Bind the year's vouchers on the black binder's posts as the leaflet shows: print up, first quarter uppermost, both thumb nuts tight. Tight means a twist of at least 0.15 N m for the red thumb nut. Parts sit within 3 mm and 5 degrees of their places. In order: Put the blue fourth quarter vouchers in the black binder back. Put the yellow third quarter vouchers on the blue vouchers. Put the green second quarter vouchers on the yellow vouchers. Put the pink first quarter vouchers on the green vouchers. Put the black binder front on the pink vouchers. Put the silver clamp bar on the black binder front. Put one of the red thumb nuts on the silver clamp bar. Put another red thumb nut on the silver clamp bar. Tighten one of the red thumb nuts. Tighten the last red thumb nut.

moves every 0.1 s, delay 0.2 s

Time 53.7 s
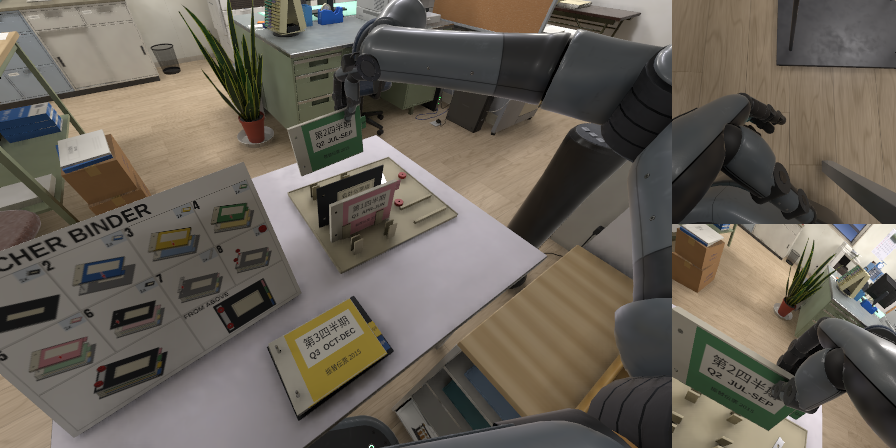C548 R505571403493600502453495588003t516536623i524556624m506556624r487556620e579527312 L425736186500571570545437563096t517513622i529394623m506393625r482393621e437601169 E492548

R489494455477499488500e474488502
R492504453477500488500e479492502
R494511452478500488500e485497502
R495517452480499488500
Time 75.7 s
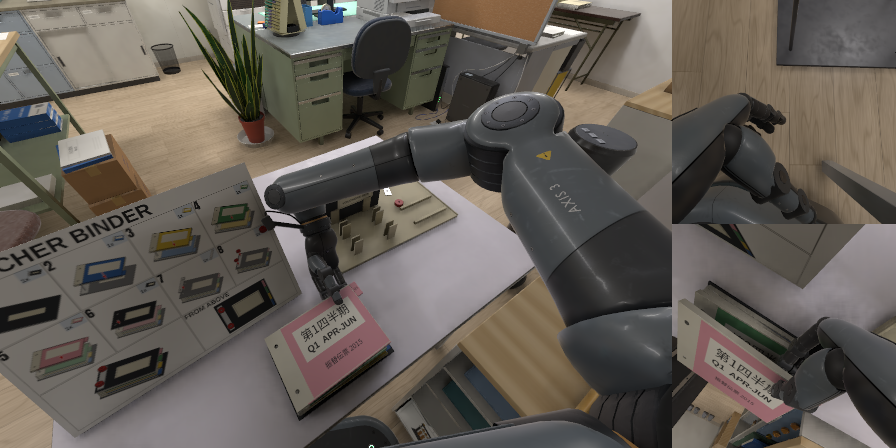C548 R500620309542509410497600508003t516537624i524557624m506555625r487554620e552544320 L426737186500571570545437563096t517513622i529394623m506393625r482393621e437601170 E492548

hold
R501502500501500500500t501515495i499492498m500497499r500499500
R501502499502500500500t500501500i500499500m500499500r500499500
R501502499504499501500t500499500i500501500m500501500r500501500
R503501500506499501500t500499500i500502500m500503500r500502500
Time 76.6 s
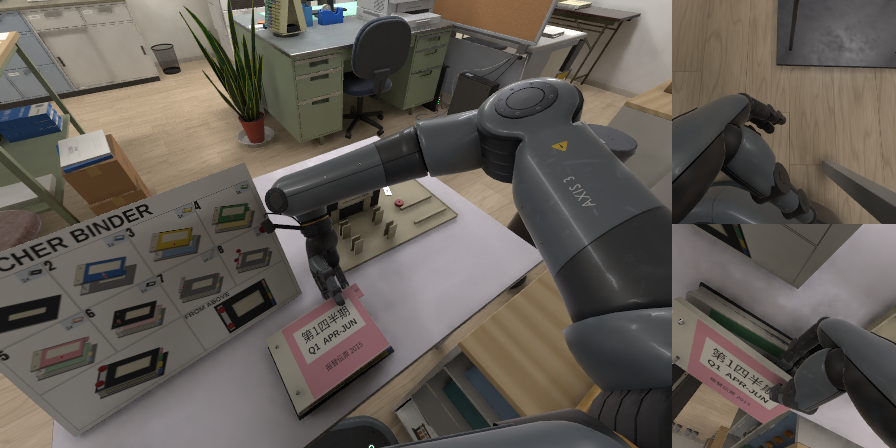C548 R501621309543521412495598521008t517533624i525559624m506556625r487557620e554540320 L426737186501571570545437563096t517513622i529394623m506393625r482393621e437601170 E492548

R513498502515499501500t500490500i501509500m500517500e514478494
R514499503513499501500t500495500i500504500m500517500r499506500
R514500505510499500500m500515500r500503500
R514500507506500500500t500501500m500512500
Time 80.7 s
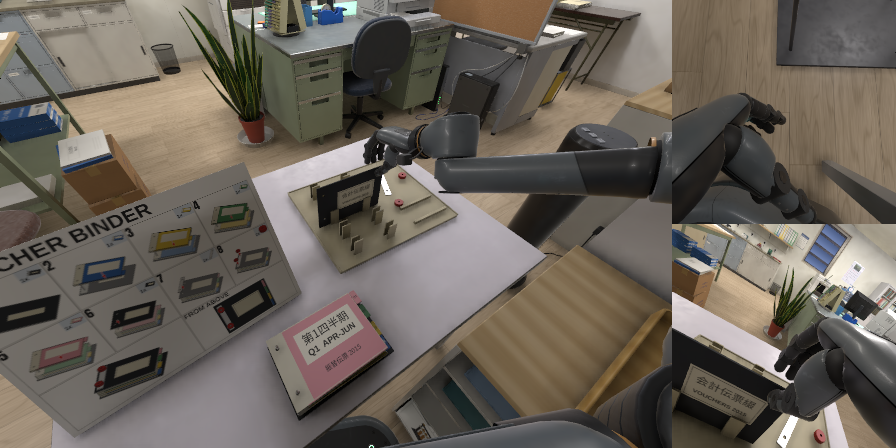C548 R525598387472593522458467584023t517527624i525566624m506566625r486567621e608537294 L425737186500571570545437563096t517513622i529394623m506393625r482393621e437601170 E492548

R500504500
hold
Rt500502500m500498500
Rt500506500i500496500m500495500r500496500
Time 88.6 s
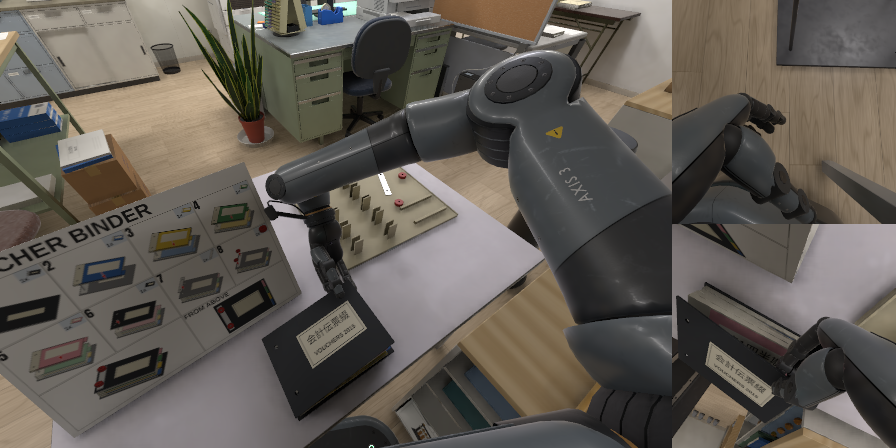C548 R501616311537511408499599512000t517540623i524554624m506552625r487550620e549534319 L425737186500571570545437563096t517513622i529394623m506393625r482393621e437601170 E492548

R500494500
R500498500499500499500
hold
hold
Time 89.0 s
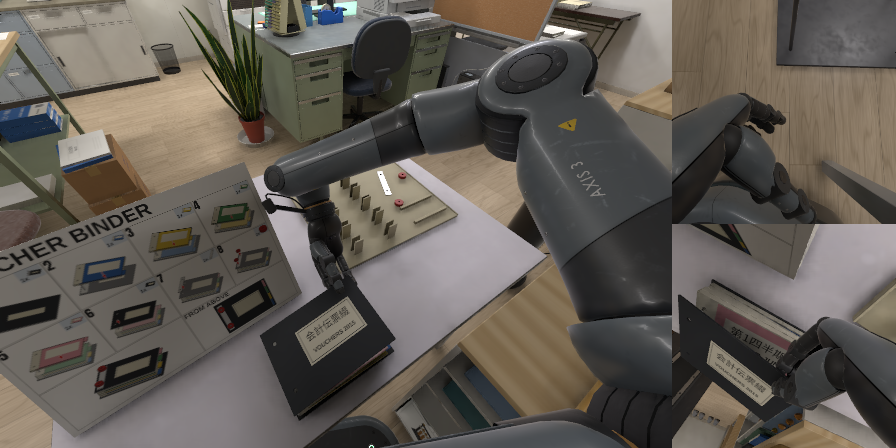C548 R501612311537511408499599512000t517540623i524554624m506552625r487549620e550532318 L426737186500571570545437563096t517513622i529394623m506393625r482393621e437601170 E492548

R500500499
R500500499501500499500
R499502500
R499505500
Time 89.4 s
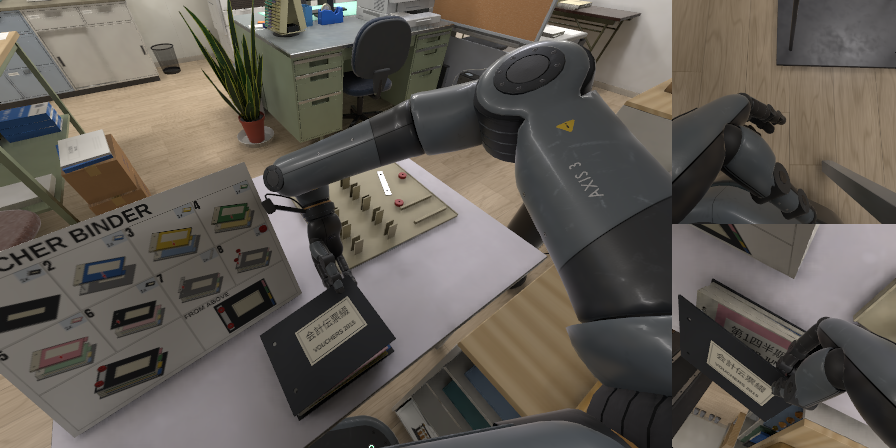C548 R501612311537510408500599511000t517540623i524554624m506552625r487549620e550532319 L426737186500571570545437563096t517513622i529394623m506393625r482393621e437601170 E492548

hold
R501501500
hold
hold
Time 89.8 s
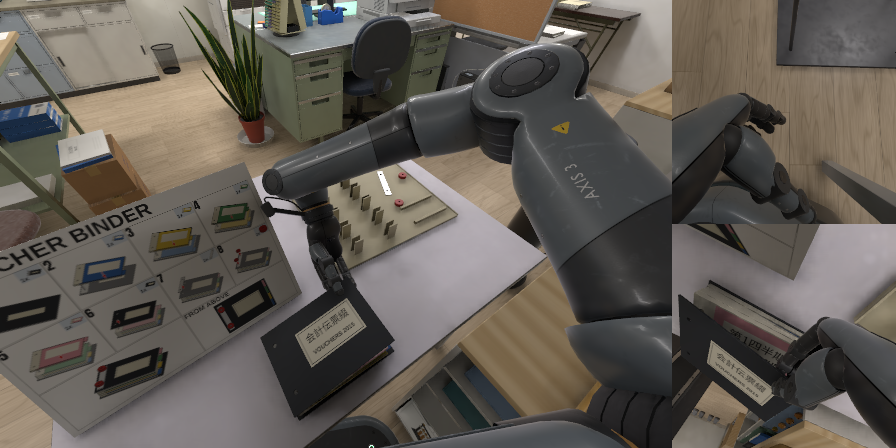C548 R500613311537511408501599512000t517540623i524554624m506552625r487549620e549533319 L426737186500571570545437563096t517513622i529394623m506393625r482393621e437601170 E492548

R500501500
R500502500
R500502500
R500502500
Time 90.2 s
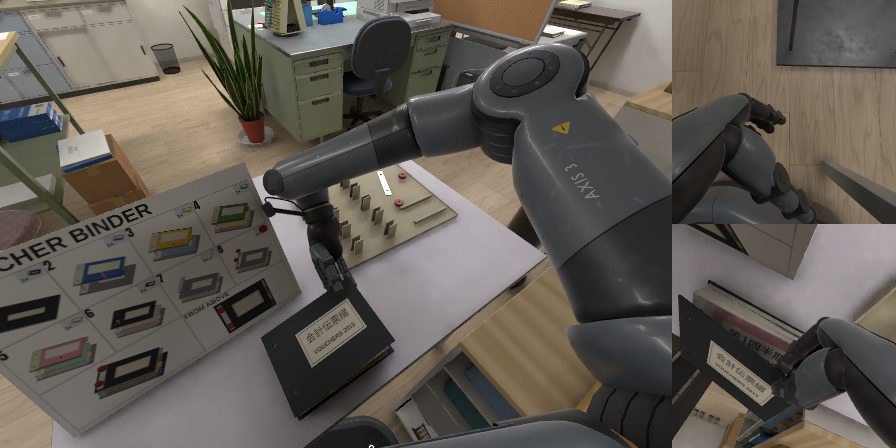C548 R500613311537511408501599512000t517540623i524554624m506552625r487549620e549533319 L426737186500571570545437563096t517513622i529394623m506393625r482393621e437601170 E492548

R500502500
R500502500
hold
R500501501
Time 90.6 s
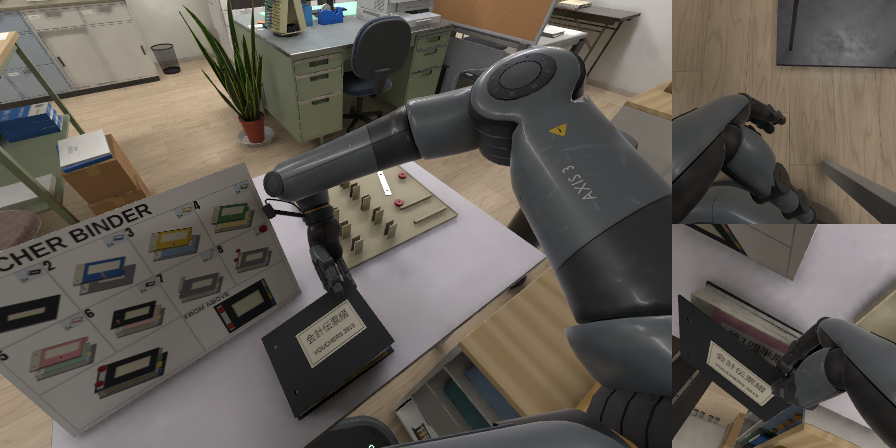C548 R500614311537511408501599512000t517540623i524554624m506552625r487549620e549533319 L426737186500571570545437563096t517513622i529394623m506393625r482393621e437601170 E492548

Rt502528487r500498499
R499501501
R499501500
R499500499
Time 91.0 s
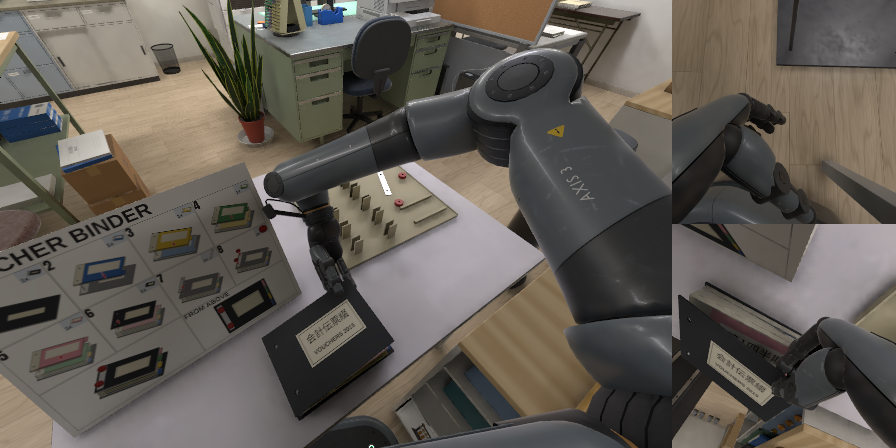C548 R500615311537511408501599512000t517540623i524554624m506552625r487549620e549534319 L426737186500571570545437563096t517513622i529394623m506393625r482393621e437601170 E492548

R500500498
R501500497
hold
hold
R500500499
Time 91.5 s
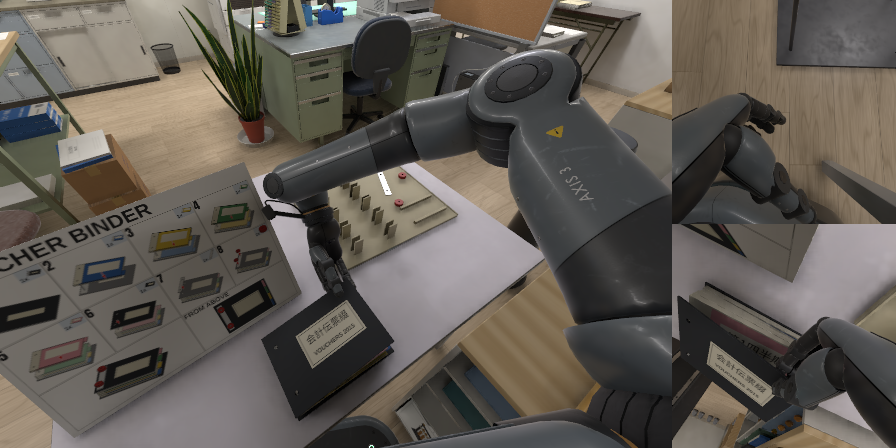C548 R500615311537511408501599512000t516540623i524554624m506552625r487549620e549534319 L425737186500571570545437563096t517513622i529394623m506393625r482393621e437601170 E492548

R500501500
R500503500
R500504500
hold
hold
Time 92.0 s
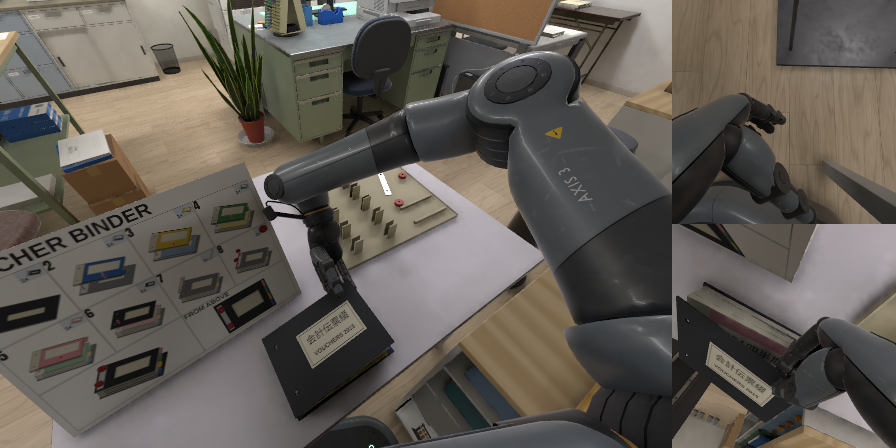C548 R500616311537511408501599512000t516540623i524554624m506552625r487550620e549534319 L425737186500571570545437563096t517513622i529394623m506393625r482393621e437601170 E492548

hold
R500496500
R500491500
R500489500501500500500e501490498
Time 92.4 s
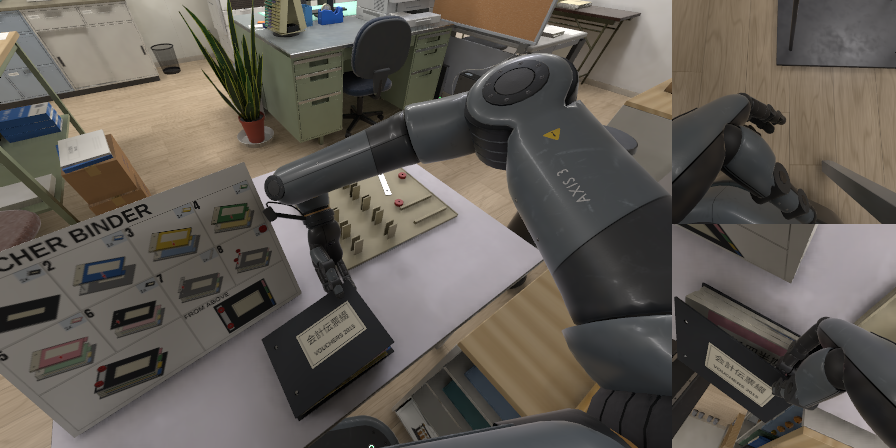C548 R501616311537511408501599512000t516540623i524554624m506552625r487550620e549535319 L425737186500571570545437563096t517513622i529394623m506393625r482393621e437601170 E492548

R500490500e500491498
R500494500e500495499
hold
R500499500
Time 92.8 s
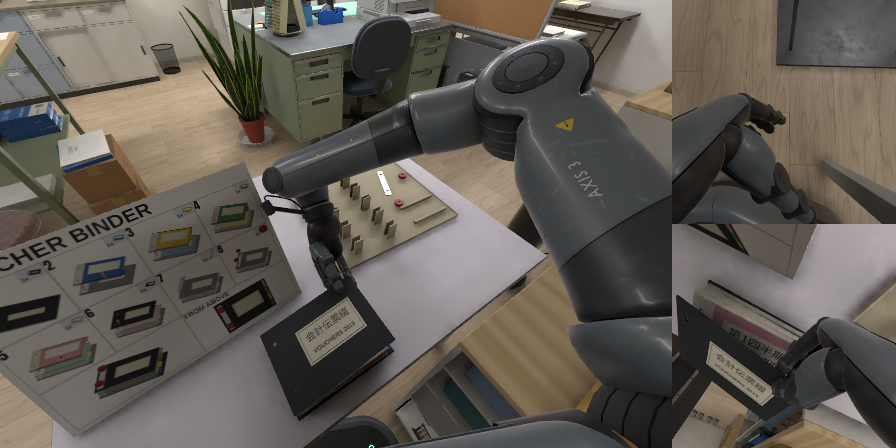C548 R500612311537512408501599513000t516540623i524554624m506552625r487550620e549532319 L426737186500571570545437563096t517513622i529394623m506393625r482393621e437601170 E492548

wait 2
R500499500
R499499500499500499500
R499502499
R500505499t504529486m500494497r500498499
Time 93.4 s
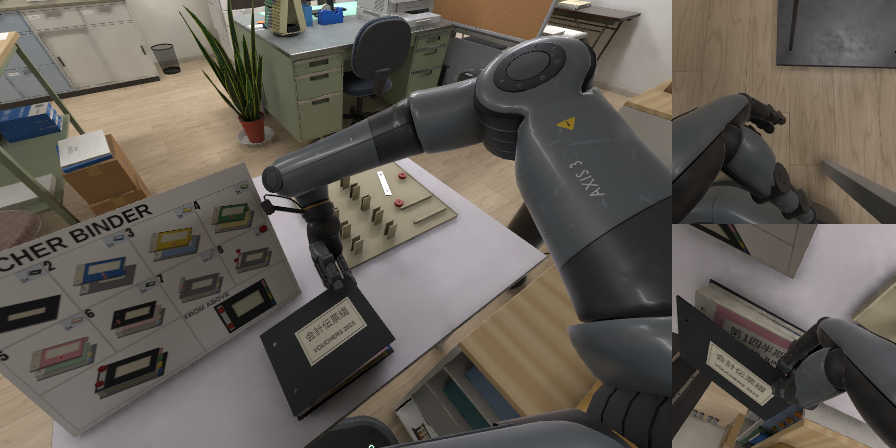C548 R500612311537511408501599513000t516540623i524554624m506552625r487550620e549531318 L426737186500571570545437563096t517513622i529394623m506393625r482393621e437601170 E492548

hold
hold
R500500500
hold
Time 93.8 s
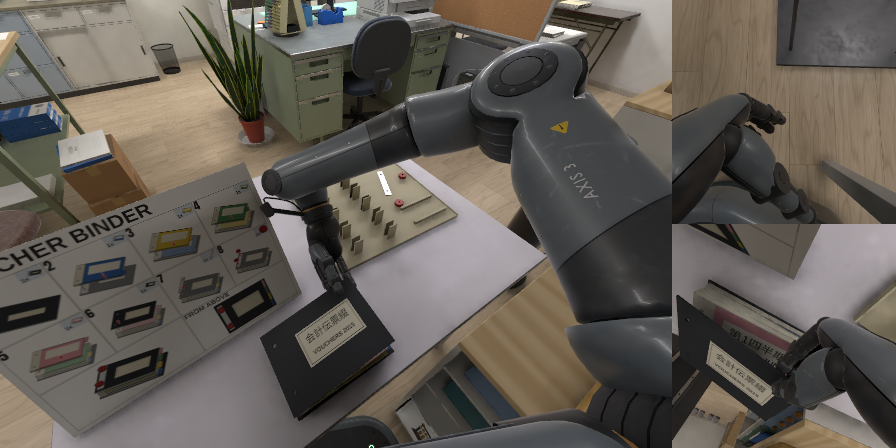C548 R500613310538510408502599512000t517540623i524554624m506552625r487550620e549532319 L426737186500571570545437563096t517513622i529394623m506393625r482393621e437601170 E492548

hold
R500502500500500499500
R500503500
R500503500
R500502500
R500502500
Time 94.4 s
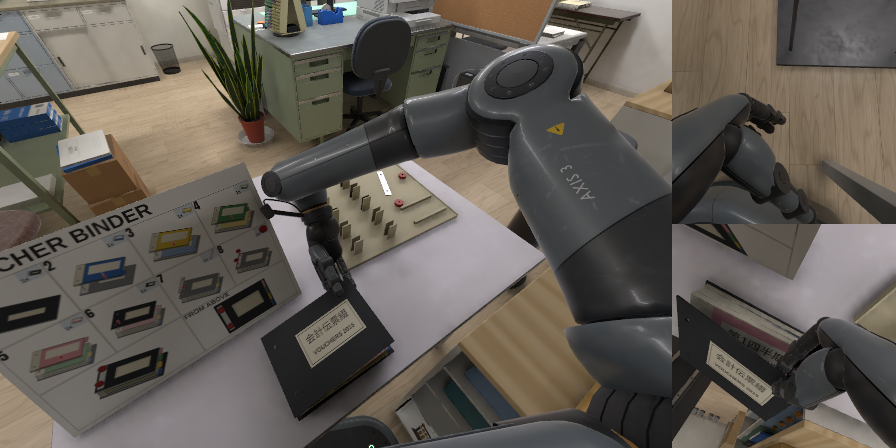C548 R500614311538510408503599512000t517540623i524554624m506552625r487550620e548533319 L426737186500571570545437563096t517513622i529394623m506393625r482393621e437601170 E492548

R500502500
hold
R500501500
R500501501
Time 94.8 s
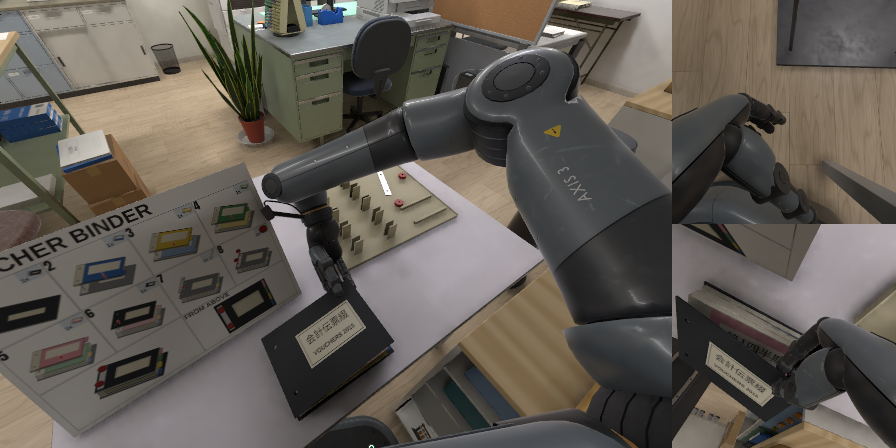C548 R500615311538510408503599512000t517540623i524554624m506552625r487550620e548534319 L426737186500571570545437563096t517513622i529394623m506393625r482393621e437601170 E492548

R500501502
hold
hold
R499500499
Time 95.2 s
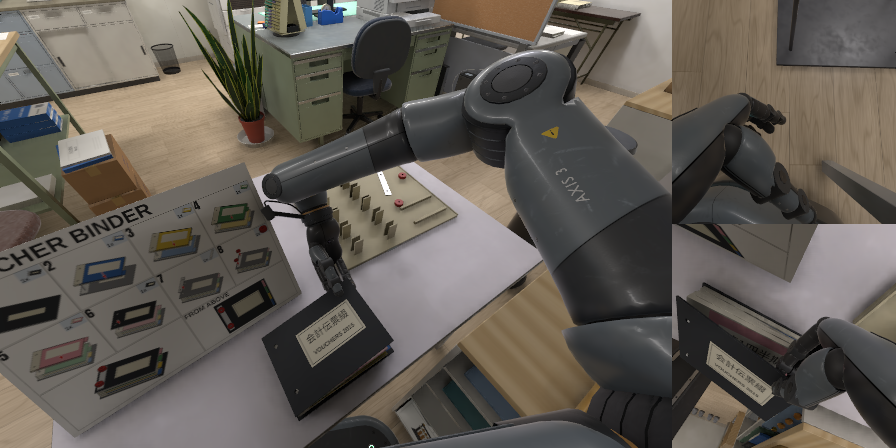C548 R500615311538510408503599512000t517540623i524554624m506552625r487550620e548534319 L426737186500571570545437563096t517513622i529394623m506393625r482393621e437601170 E492548

R499500498
R500500498
R500500498
R500500497
R501500497
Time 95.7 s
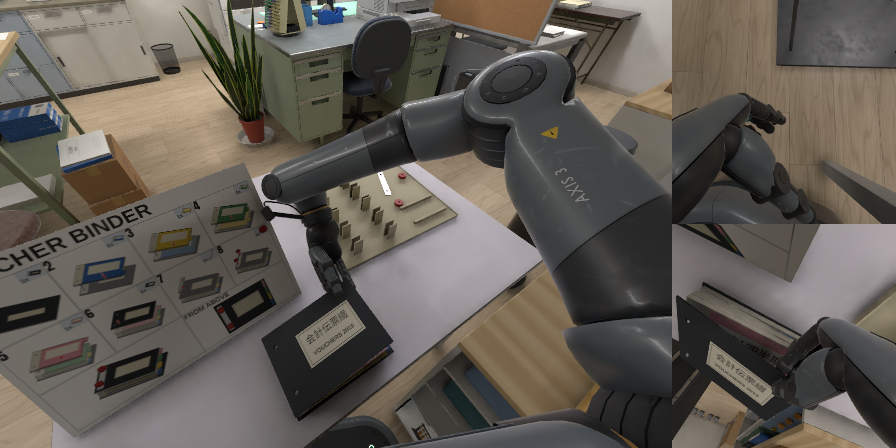C548 R500615311538510408503599512000t516540623i524554624m506552625r487550620e548534319 L425737186500571570545437563096t517513622i529394623m506393625r482393621e437601170 E492548

hold
R500500500
hold
R500501501
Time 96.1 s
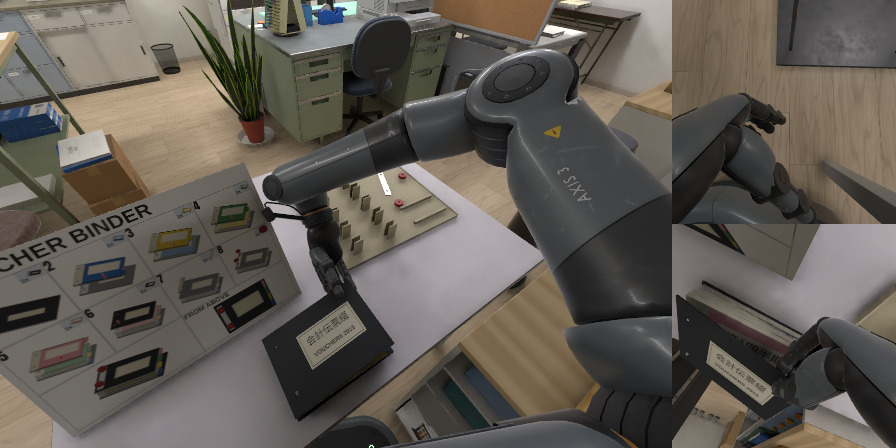C548 R500616310538510408503599512000t517540623i524554624m506552625r487550620e548534319 L425737186500571570545437563096t517513622i529394623m506393625r482393621e437601170 E492548

R500503501
R500504501
hold
R500501500
hold
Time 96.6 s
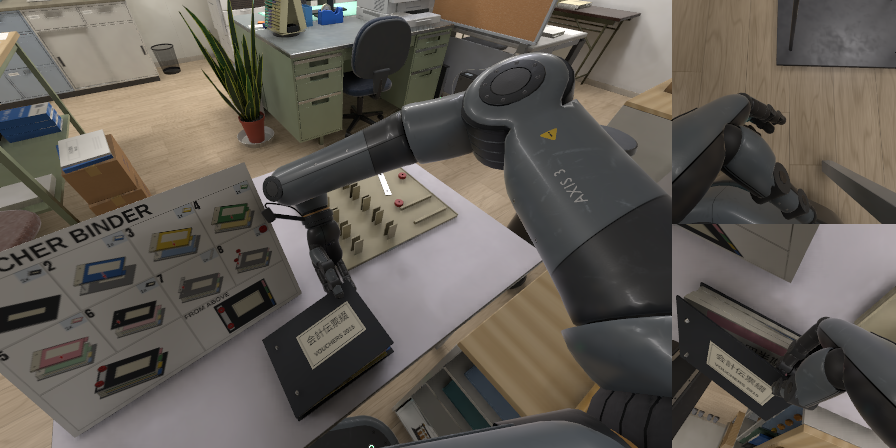C548 R500617311538510408503599512000t517540623i524554624m506552625r487550620e548535319 L426737186500571570545437563096t517513622i529394623m506393625r482393621e437601170 E492548

hold
R500500500501500500500t503522491i499488495m500496499r500499499
R500501500502500500500t501508498i500496499m500498500r500499500
R501501500503499500500t500499500i500501500m500501500r500501500
R502500500504499500500t500499500i500501500r500501500
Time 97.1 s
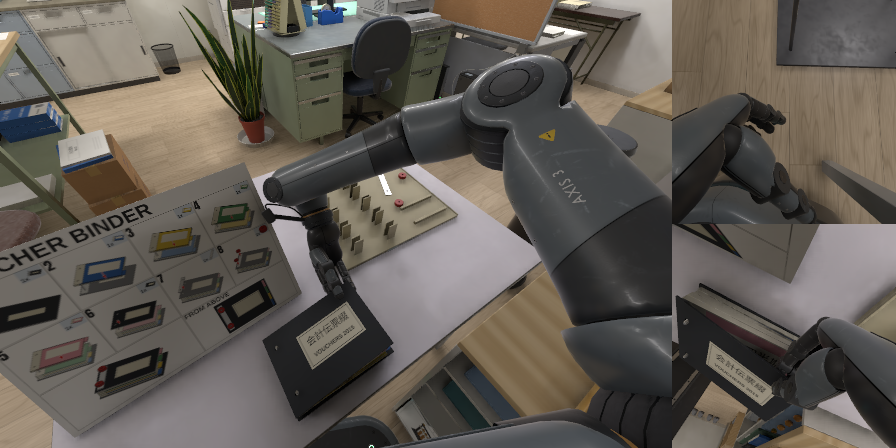C548 R500617311538511408503599513000t517540623i524554624m506552625r487550620e548535319 L426737186500571570545437563096t517513622i529394623m506393625r482393621e437601170 E492548

R503501500507499500500t500499499i500502499m500502499r500502500
R504502500510498500500t500498500i500502500m500502500r500503500e502484496
R506502501512498500500t500495499i501506500m500508500r500503499e502481495
R507501501513499500500t500488500i501511501m500512500r498517501e504479494
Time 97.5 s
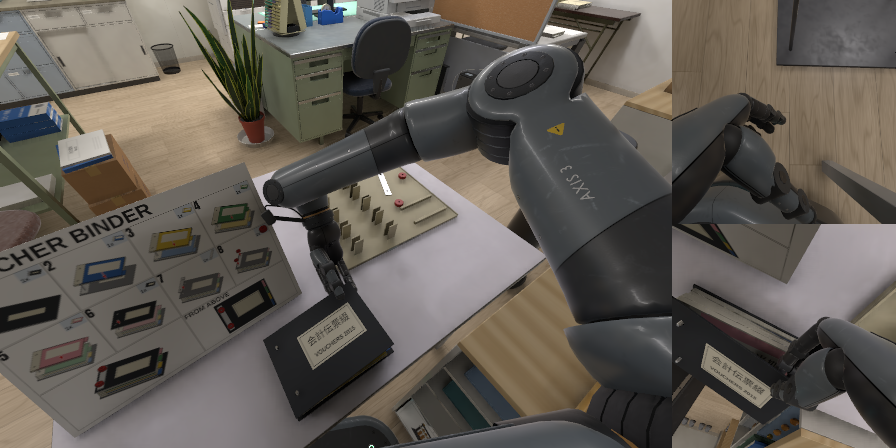C548 R501618311539517409503598520001t517537624i524556624m506554625r487552620e549532319 L426737186500571570545437563096t517513622i529394623m506393625r482393621e437601170 E492548

R508501501512499500500t500487500i501513500m500511499r499513500
R509500502510498500500t500491500i501509500m500511499
R510500504507499500500m500511500r499506500
R511500505504499499500m500511501
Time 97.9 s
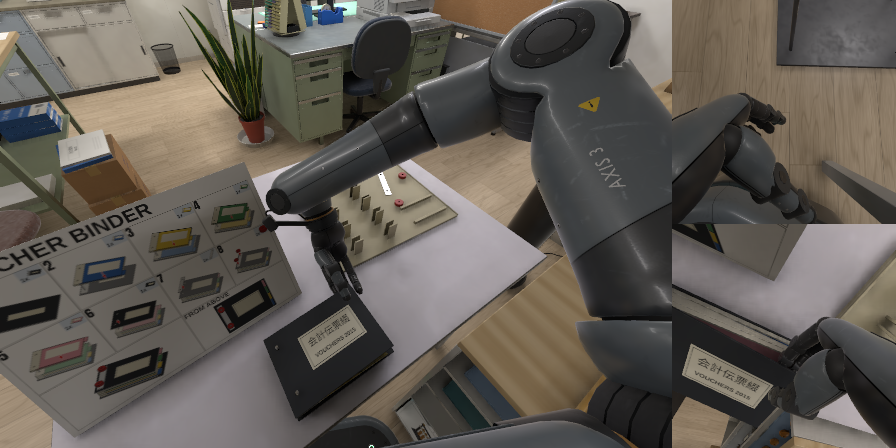C548 R504619312541533415502593537020t517528624i525566625m506562624r486565621e550524316 L426737186500571570545437563096t517513622i529394623m506393625r482393621e437601170 E492548

R511501507502500499500i500503501m500510502
R510503508m500510502r500501500
R508504511m500502501
R505504514m500497500
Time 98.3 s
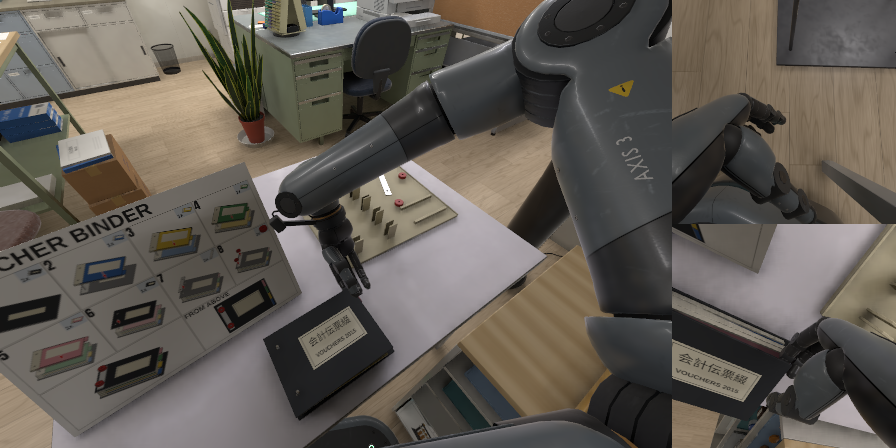C548 R508619314542540419502589545030t517524623i526570624m506572624r485570621e553520315 L426737186500571570545437563096t517513622i529394623m506393625r482393621e437601170 E492548

R502500514i500504501m500495500
R500495512
R499495506i500502500
Ri500499499
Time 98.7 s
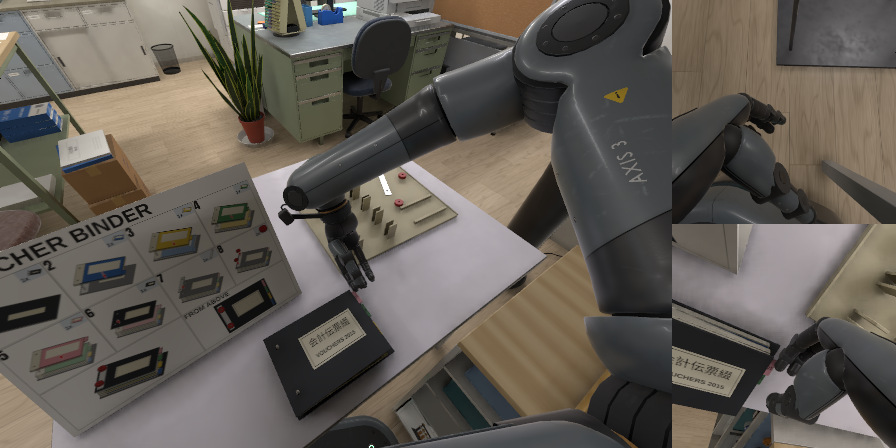C548 R510619319542540418502589545031t517524623i526569625m506572625r485570621e554522316 L426737186500571570545437563096t517513622i529394623m506393625r482393621e437601170 E492548

hold
Ri500499500
hold
R500497500e498496499 L500498500
R500493500e498492499 L500494500e500494500
